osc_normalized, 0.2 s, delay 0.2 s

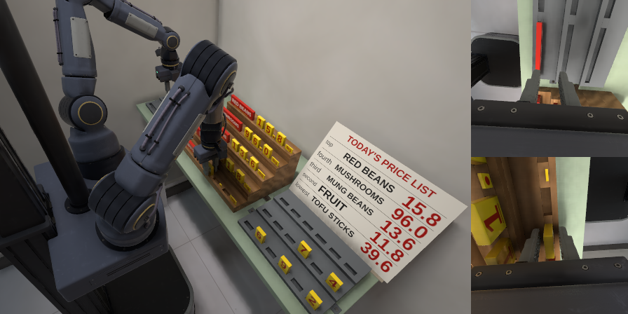R 390 -18 20, 0 0 -100, -100 -1 0, 27. L 409 330 156, 0 0 -100, 100 1 0, 27. Base. Camera 26 -630 737, 45 59 -67, 83 -55 8

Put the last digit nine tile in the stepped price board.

[-0.011, -0.273, 0.045, 0.000, 0.000, 0.000, 0.50, 0.000, 0.000, 0.000, 0.000, 0.000, 0.000, 0.50, 0.000, 0.000, 0.000]
